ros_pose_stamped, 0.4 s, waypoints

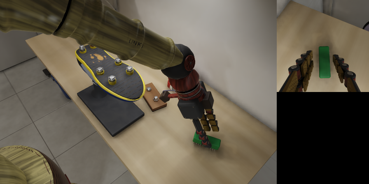R 619 -250 62, 25 -41 -88, -85 -52 0, 49. Camera 255 -394 632, 39 54 -75, 81 -59 -1
pose: {position: {x: 0.6188, y: -0.2498, z: 0.0615}, orientation: {x: 0.846, y: -0.473, z: 0.213, w: 0.121}}
gripper: {position: 0.0485}

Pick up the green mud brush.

pose: {position: {x: 0.6179, y: -0.2493, z: 0.0427}, orientation: {x: 0.846, y: -0.475, z: 0.212, w: 0.121}}
gripper: {position: 0.0185}
